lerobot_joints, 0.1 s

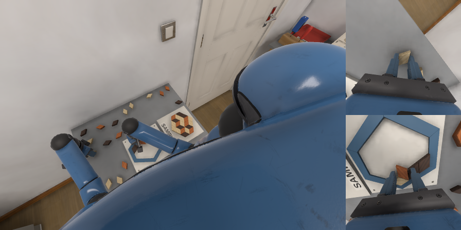R joints -34 1 106 0 -107 37, 378 -13 39, 0 0 -100, 4 100 0, 40. L joints 7 9 94 0 -103 -64, 487 262 23, 0 0 -100, 84 54 0, 27. Torso joints 702. Base. Camera 83 -36 809, 38 -26 -89, -57 -82 0
{"right_j1.pos": -34.3, "right_j2.pos": 1.5, "right_j3.pos": 105.6, "right_j4.pos": -0.1, "right_j5.pos": -107.1, "right_j6.pos": 36.7, "right_grip.pos": 42, "left_j1.pos": 6.5, "left_j2.pos": 8.6, "left_j3.pos": 94.0, "left_j4.pos": 0.1, "left_j5.pos": -102.5, "left_j6.pos": -64.0, "left_grip.pos": 28, "t1.pos": 702.2, "forward.pos": 0.0, "left.pos": 0.0, "turn_left.pos": 0.0}

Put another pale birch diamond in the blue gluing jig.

{"right_j1.pos": -34.3, "right_j2.pos": 1.5, "right_j3.pos": 105.5, "right_j4.pos": -0.1, "right_j5.pos": -107.0, "right_j6.pos": 36.7, "right_grip.pos": 46, "left_j1.pos": 6.5, "left_j2.pos": 8.7, "left_j3.pos": 93.9, "left_j4.pos": 0.1, "left_j5.pos": -102.5, "left_j6.pos": -64.0, "left_grip.pos": 25, "t1.pos": 702.2, "forward.pos": 0.0, "left.pos": 0.1, "turn_left.pos": 0.0}
